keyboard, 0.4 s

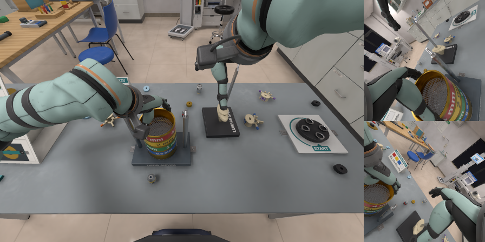R 59 195 246, -1 100 0, -26 0 97, 81, tips 13 -29 91, 18 107 93, 4 107 93. L -70 312 241, 0 100 1, -50 1 -86, 81, tips 13 18 100, 18 -94 102, 3 -92 105. Base. Head 0 36. Camera 475, 0 79 62, 100 0 0

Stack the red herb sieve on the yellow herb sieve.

L> d1 r3 thumb 0 14 -5 index 1 -14 -5 middle -1 -12 -2
